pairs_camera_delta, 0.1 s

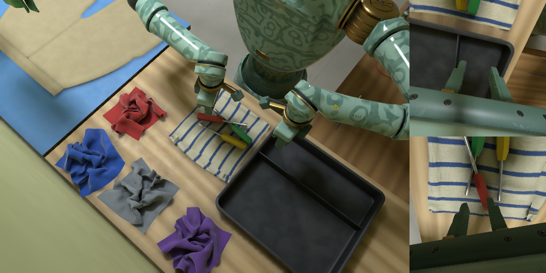R 19 -94 988, 1 41 91, -32 87 -38, 32. L 226 5 902, 0 41 91, 65 -69 31, 41. Base. Camera 933, 1 -41 -91

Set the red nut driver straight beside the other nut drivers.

R: position x=+6 y=+18 z=+7 rotation rx=-0.3 ry=-0.9 rz=-1.2 | L: position x=+0 y=+0 z=+0 | base forward=+0 left=+0 turn_left=+0.0
